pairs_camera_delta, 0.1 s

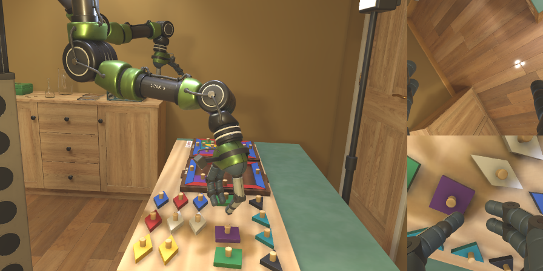R 46 154 789, -10 93 34, -53 -34 77, 24, tips 0 -21 145, 12 20 146, -12 20 146. L -159 -261 1645, 30 78 56, -63 60 -49, 126, tips 0 75 145, 12 -74 147, -12 -74 147. Base. Camera 427, 4 -97 -25

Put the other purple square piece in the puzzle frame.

R: position x=+6 y=+19 z=-28 rotation rx=-0.6 ry=+1.9 rz=+0.7 grip=-1 thumb thumb_x=+0 thumb_y=+0 thumb_z=+0 index index_x=+0 index_y=+0 index_z=+0 middle middle_x=+0 middle_y=+0 middle_z=+0 | L: position x=+0 y=+0 z=+0 | base forward=+0 left=+0 turn_left=+0.0
